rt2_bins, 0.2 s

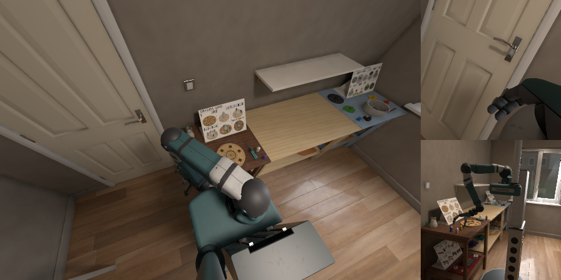R 381 240 896, 20 39 -90, 92 25 31, 75, tips 15 2 125, 21 92 126, 4 92 125. Base. Head -19 56. Camera 7 150 1830, 53 -18 -83, -32 -95 0

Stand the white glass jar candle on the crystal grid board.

0 163 111 129 135 137 102 57 128 128 128 128 128 128 128 128 128 128 128 128 128 128
